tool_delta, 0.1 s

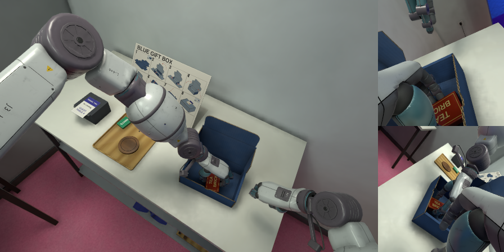R 309 735 241, 12 97 22, -86 -1 52, 23, tips 21 28 153, 23 89 154, 8 54 93. L 158 850 355, 4 100 -1, -98 4 17, 52, tips 22 -21 153, 30 -93 155, 6 -94 154. Camera 883, 5 80 60, 100 -7 0

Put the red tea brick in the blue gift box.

R500500500500500500499t500501500i500500500m500500500 L500500501500500500485t501487498i500509499m500504499
